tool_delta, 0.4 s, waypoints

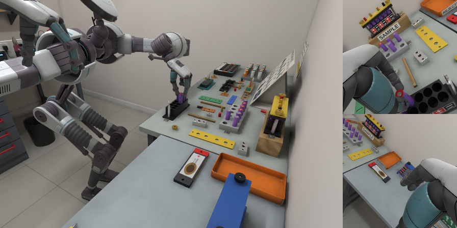R -300 135 498, 1 100 0, 98 -1 -19, 119, tips 21 -14 152, 30 130 154, 6 130 155. L 58 392 923, 4 100 1, -87 3 49, 6, tips 22 -40 153, 24 -75 155, 9 -56 79. Base. Camera 1296, 1 49 87, 100 -2 0

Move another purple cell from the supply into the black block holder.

R500500500501500501500t500500500 L500500510498499500494t502487496i502512496m500501501 B500500500
